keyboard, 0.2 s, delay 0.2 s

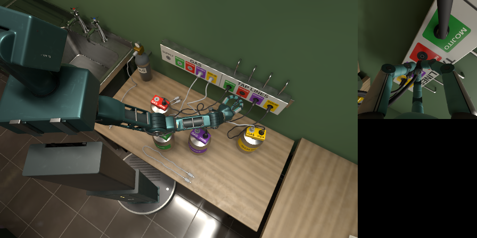R 292 1004 548, 70 16 70, 10 -99 12, 12, tips 0 -12 150, 15 9 151, -11 7 150. Base. Camera 1293, -2 91 41, 100 2 0

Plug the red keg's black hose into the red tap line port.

> d3 w5 z14
